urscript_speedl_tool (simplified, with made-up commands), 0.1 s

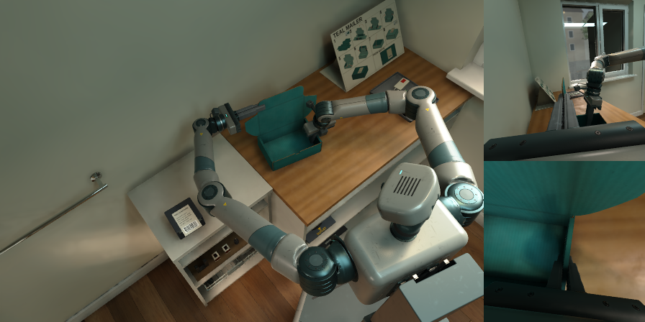R 200 1438 1039, -9 98 20, 92 1 39, 9. L -23 1203 1047, 92 0 39, 39 -2 -92, 2. Base. Camera 1455, -7 84 55, 100 9 0

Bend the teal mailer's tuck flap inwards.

right: speedl(in_tool([0.000, 0.000, 0.000, 0.00, 0.00, 0.00]), a=5)
right: rq_move(242)
left: speedl(in_tool([-0.004, 0.024, 0.002, 0.00, 0.04, 0.85]), a=5)
left: rq_move(255)
set_base([0.000, 0.000, 0.00])
